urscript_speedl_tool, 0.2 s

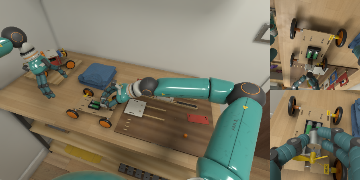R -124 495 443, -79 56 24, 14 -22 97, 14, tips 0 -17 145, 12 12 145, -12 17 146. L -346 457 485, 34 94 -4, 11 0 99, 120, tips 0 69 145, 12 -68 146, -12 -68 146. Base. Camera 621, 2 71 71, 100 -3 0

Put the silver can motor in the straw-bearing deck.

speedl(in_tool([-0.031, -0.013, 0.015, 0.06, -0.12, -0.09]), a=5) # right
rq_move(254) # right
set_thumb([0.000, 0.000, 0.000]) # right
set_index([0.000, 0.000, 0.000]) # right
set_middle([0.000, 0.000, 0.000]) # right
speedl(in_tool([0.000, 0.000, 0.000, 0.00, 0.00, 0.00]), a=5) # left
rq_move(14) # left
set_thumb([0.000, 0.000, 0.000]) # left
set_index([0.000, 0.000, 0.000]) # left
set_middle([0.000, 0.000, 0.000]) # left
set_base([0.000, 0.000, 0.00])
